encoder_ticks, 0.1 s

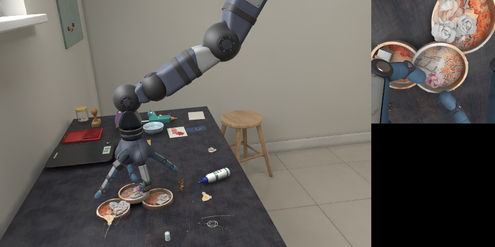R joints -47 24 48 1 -72 67, 284 299 780, 0 0 -100, 94 -35 0, 33, tips 0 -24 132, 112 0 131, 0 24 132, -113 0 130. Torso joints 515. Base. Camera -320 795 1255, 60 -71 -36, -78 -63 -6
1517,2322,2589,2054,1233,2807,33,0,-24,132,112,0,131,0,24,132,-113,0,130,515,0,0,2048

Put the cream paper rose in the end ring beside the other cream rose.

1531,2292,2676,2036,1174,2822,38,0,-27,132,116,0,128,0,27,132,-114,0,130,515,0,0,2048
